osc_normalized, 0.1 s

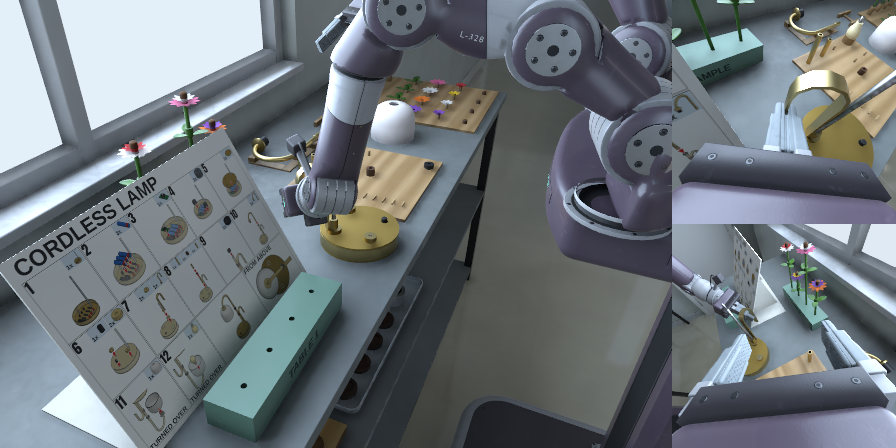R 606 -146 1122, 30 82 -49, 94 -34 -1, 94. L 558 131 919, 57 -61 -55, -72 -70 1, 2. Base. Camera 140 864 1421, 36 -76 -55, -90 -43 0

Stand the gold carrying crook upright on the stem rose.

[0.000, 0.000, 0.000, 0.000, 0.000, 0.000, -1.00, 0.003, 0.007, 0.001, 0.000, 0.000, 0.000, 0.57, 0.000, 0.000, 0.000]
